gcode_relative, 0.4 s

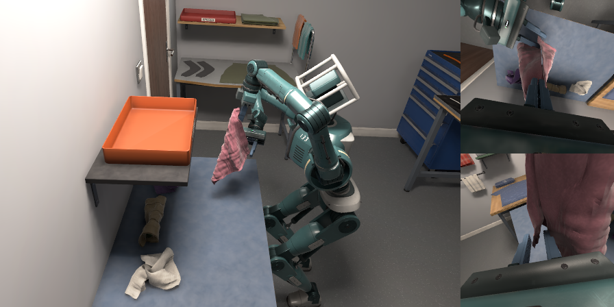R 353 58 226, 28 88 -37, 95 -31 0, 26. L 394 68 402, 22 1 -98, 0 100 1, 2. Base. Camera 494 1252 1028, -5 -83 -56, -100 2 6

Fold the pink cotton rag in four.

T1 G91 G1 X0.0 Y0.0 Z0.0 A0.0 B0.0 C0.0 S0.0
T2 G91 G1 X0.0 Y0.0 Z0.0 A0.0 B0.0 C0.0 S0.5
